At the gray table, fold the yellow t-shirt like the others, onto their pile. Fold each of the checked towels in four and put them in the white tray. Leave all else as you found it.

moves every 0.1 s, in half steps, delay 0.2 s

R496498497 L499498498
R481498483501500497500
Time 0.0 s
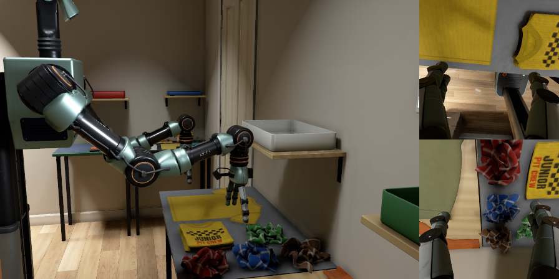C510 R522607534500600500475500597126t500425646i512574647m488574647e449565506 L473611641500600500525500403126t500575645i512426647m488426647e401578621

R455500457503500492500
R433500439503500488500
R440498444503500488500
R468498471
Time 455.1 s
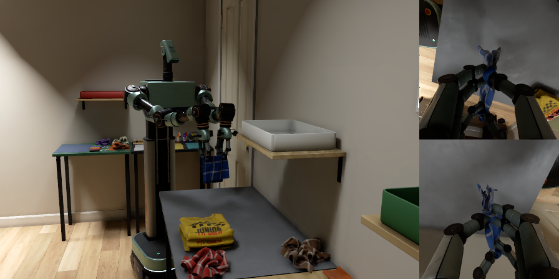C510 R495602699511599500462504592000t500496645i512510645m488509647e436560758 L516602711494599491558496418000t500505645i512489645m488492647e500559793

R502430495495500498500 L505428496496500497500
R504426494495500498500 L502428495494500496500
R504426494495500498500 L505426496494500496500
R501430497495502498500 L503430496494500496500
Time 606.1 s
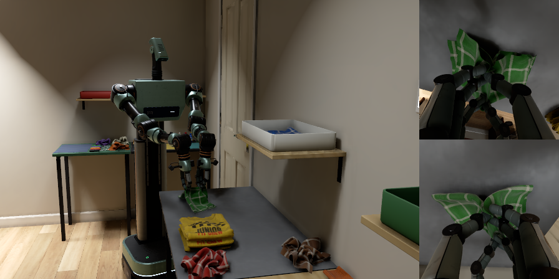C510 R472640694512599505464499593000t500494645i512508644m488506648e414576752 L489640702490599494554501416000t500500645i512487643m488491649e479573784

R509444491 L504444489498500501500
R508442489 L501440488498500501500
R506444490499500498500m500478488 L502442490498500501500
R505442491 L504442489497500499500
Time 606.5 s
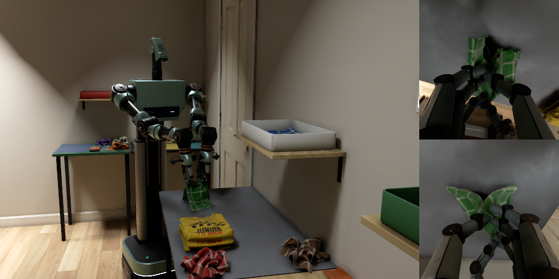C510 R474630691512599505464500593000t500494645i512508644m488506647e415571749 L490630699489599493555500416000t500500644i512487643m488491649e480569781

R505442491497500499500 L505442491
R505442491 L504444494497500499500
R504442494497500499500 L504440494
R502442495497502499500 L503442496497500499500
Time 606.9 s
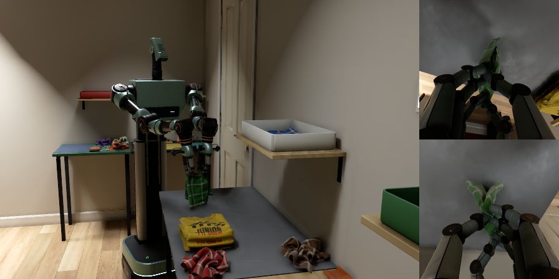C510 R476619688513599504464501593000t500494645i512508644m488505647e417566747 L491619696490599492555499416000t500500644i512487643m488491649e481564779

R501448497497500499500 L503446496
R501464497497500499500 L502466499499500498500
hold
R497498504
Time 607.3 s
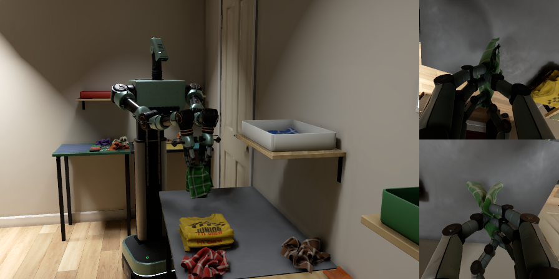C510 R477608686513599502465503593000t500494645i512508644m488505647e418562746 L492608694490599490555497416000t500500644i512487643m488491649e481560778

hold
hold
hold
hold
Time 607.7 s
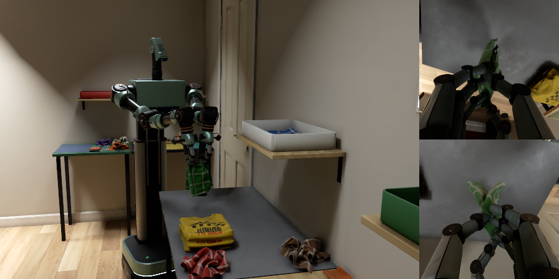C510 R477606686514599502465503593000t500494645i512508644m488505647e418561745 L493606694491599490555497416000t500500644i512487643m488491649e481559777

hold
hold
hold
hold
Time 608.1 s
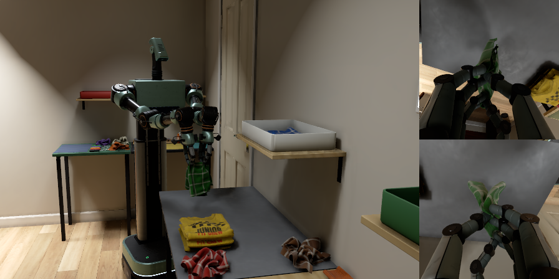C510 R477606686514599502465503593000t500494645i512508644m488505647e418561745 L492606694491599490555497416000t500500644i512487643m488491649e481559777

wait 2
R500470500499500498500 L500468500497500499500
R502442495498500496500 L503440496496500500500
R503424492496500497500 L504426494496500500500
R502426495496500497500 L505428496496500500500
R504426494496500497500 L505428496
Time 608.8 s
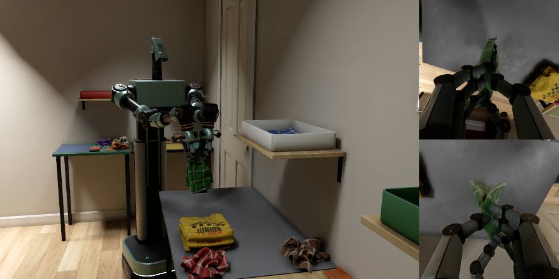C510 R477601685515599501465504593000t500494645i512508644m488505647e418559745 L493601693491599488555495416000t500500644i512487643m488491649e481558777

R504428494496500497500 L505428496496500497500
R502428495496500497500 L504426494495500498500
R500428496496500497500 L502428495495500498500
R500430496494502496500 L503428496495500498500
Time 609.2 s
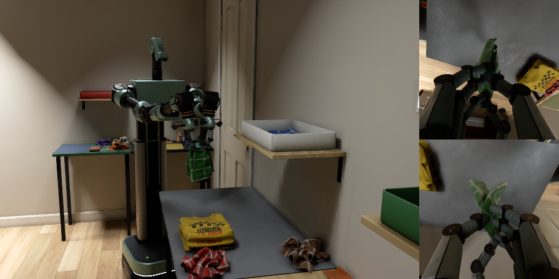C510 R479586683517599499465507593000t500494645i512508644m488505647e419552742 L494586691492599486555493417000t500500644i512487643m488491649e483550775

R503432496494502496500 L504432498494500496500
R502458499 L501458502
hold
hold
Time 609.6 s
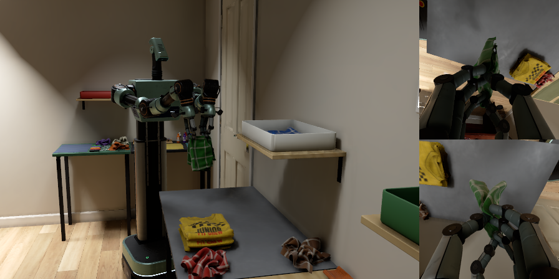C510 R479572681519598495466511593000t500494645i512508644m488505647e420544741 L495572689493598482555488417000t500500644i512487643m488491649e484542774

R496498502 L499500503
hold
hold
R498494505 L498494505
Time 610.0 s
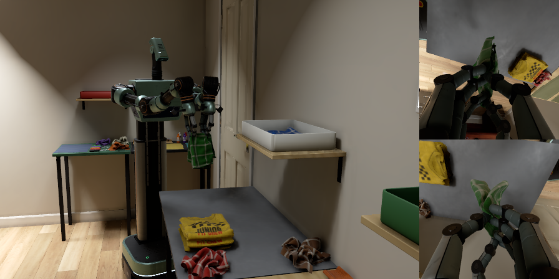C510 R479570681519598495466512593000t500494645i512508644m488505647e420543740 L495570689494598481555488417000t500500644i512487643m488491649e484541773

R498488505e499484498 L498488505e503484501
R499476503e499472498 L500476504e503470501
R497464504e499460498 L500464504e503460501
R497454504e499452498 L498456505e503452501
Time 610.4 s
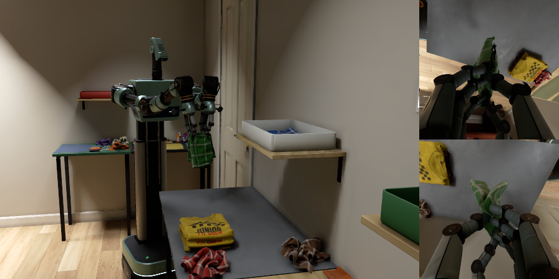C510 R479569681519598495466512593000t500494645i512508644m488505647e420542740 L495569689494598481555488417000t500500644i512487643m488491649e484540773

R497450504e499446498 L498450505e504446498
R497452504e499448498 L498452505e502448499
R497454504e499450498 L498452505e503448501
R497460504e499454498 L497458504e503452501
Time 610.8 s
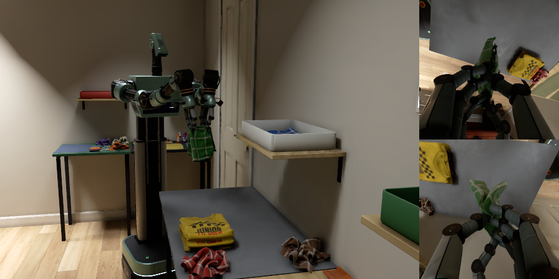C510 R480561681519598494466512593000t500494645i512508644m488505647e420534740 L495561689494598481555488417000t500500644i512487643m488491649e484532773

R497460504e499456498 L499460503e502454499
R497466504e500460500 L500466504e503460501
R497462504e499456498 L500462504e503456501
R497462504e499456498 L498462505e503456501
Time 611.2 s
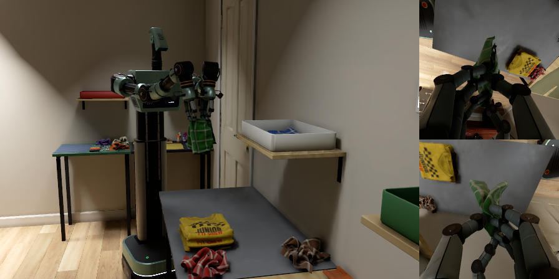C510 R479552681519598495466512593000t500494645i512508644m488505647e420525740 L495552689494598481555488417000t500500644i512487643m488491649e484523773

R498462505e499458498 L498462505e503456501
R497466504e499460498 L498464505e501460502
R497464504e499458498 L498464505e503458501
R497462504e499456498 L498462505e503456501
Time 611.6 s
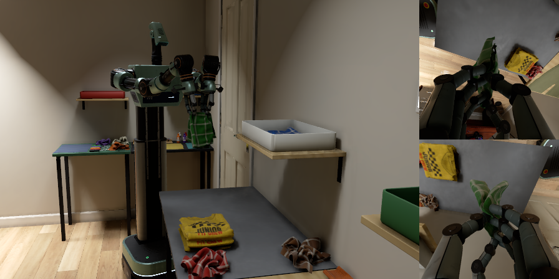C510 R479544681519598495466512593000t500494645i512508644m488505647e420518740 L495544689493598481555488417000t500500644i512487643m488491649e484516773

R497460504e499456498 L498462505e503454501
R498462505e499456498 L498460505e503454501
R498460505e499456498 L498460505e503454501
R497464504e499458498 L498464505e503458501
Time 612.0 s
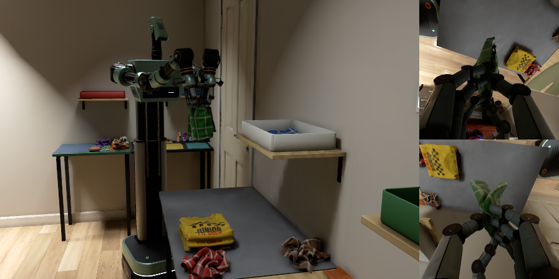C510 R479537681519598495466512593000t500494645i512508644m488505647e420510740 L495537689493598481555488417000t500500644i512487643m488491649e484509773

R497464504e499458498 L498466505e503458501
R497462504e497456499 L497462504e503454501
R497462504e499456498 L499462503e503454501
R495464504e499458498 L498464505e503458501
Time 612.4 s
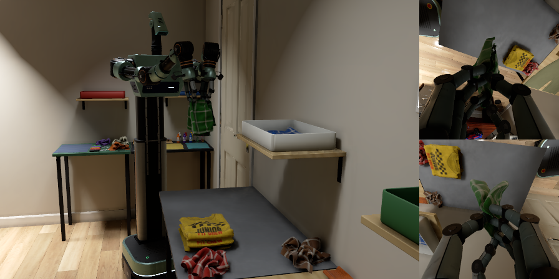C510 R480530681519598495466512593000t500494645i512508644m488505647e420503740 L495530689493598481555488417000t500500644i512487643m488491649e484501773

R495464504e499458498 L499462507e503458501
R497464504e499458498 L498464505e503456501
R498474505e499464498 L498474505e503466501
R498484505e500476500 L498486505e503476501
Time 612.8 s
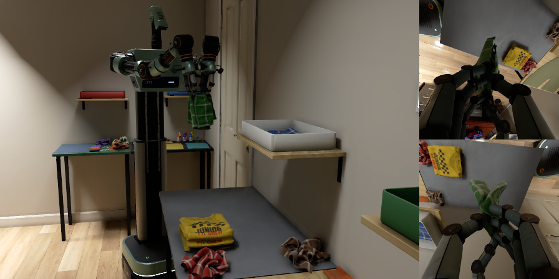C510 R479522681519598495466512593000t500494645i512508644m488505647e420495740 L495522689494598481555488417000t500500644i512487643m488491649e484494773

hold
hold
hold
R497496504
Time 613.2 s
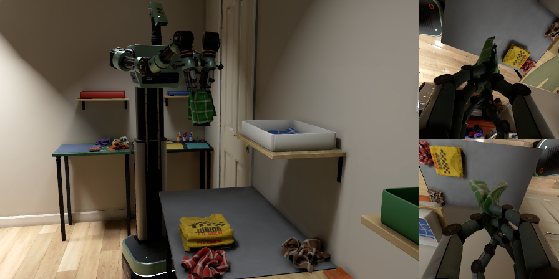C510 R479519681519598495466512593000t500494645i512508644m488505647e420492740 L495519689493598481555488417000t500500644i512487643m488491649e484490773

L498496505
B500499502
B496492509
B491481522
